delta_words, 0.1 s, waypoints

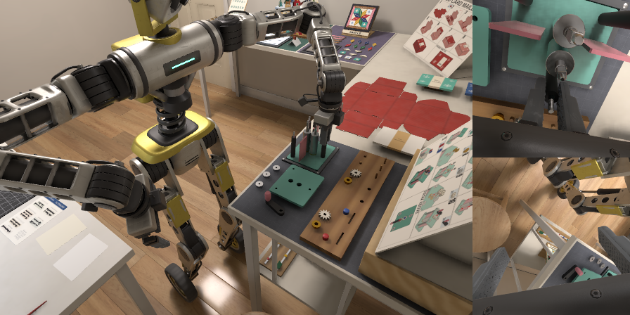R -215 521 421, 6 91 41, -25 -38 89, 110. L 247 626 800, 0 100 -1, 62 0 79, 15. Base. Camera 715, -5 65 76, 100 8 0

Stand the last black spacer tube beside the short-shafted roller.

R right 48 up 3 away 25 tipaway 14 cw 32 tipleft 15 L right 0 tipaway 0 close 15 B500500500
